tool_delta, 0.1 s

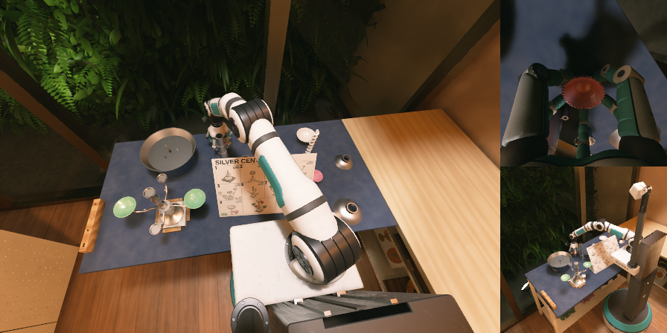R -161 850 680, 0 100 0, 100 0 -5, 62, tips 0 -40 146, 37 -12 146, 22 31 146, -23 32 146, -38 -12 146. Base. Camera 896, 0 85 52, 100 0 0

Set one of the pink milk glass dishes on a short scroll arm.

R501500478500500500485t500501499i497501499m499498500r502498499l501500500 B500500500
